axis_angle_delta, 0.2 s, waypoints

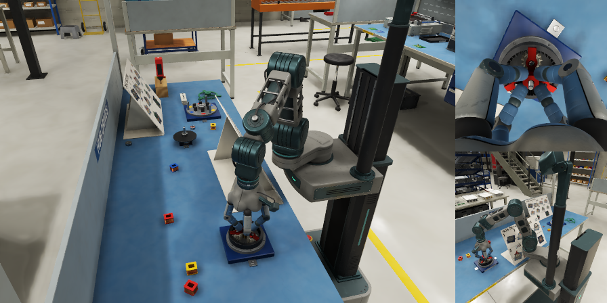R 429 343 932, 0 0 -100, 97 -23 0, 20, tips 0 -19 156, 19 0 156, 0 20 155, -20 0 155. Base. Camera 637 1059 1656, -18 -83 -53, -98 21 0

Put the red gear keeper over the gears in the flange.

position: 0.0 0.0 0.0; gripper: 0.7; thumb: 0.0 -0.1 0.0; index: 0.0 0.0 -0.1; middle: 0.0 0.0 -0.1; ring: 0.0 0.0 -0.1
base: 0.0 0.0 0.0
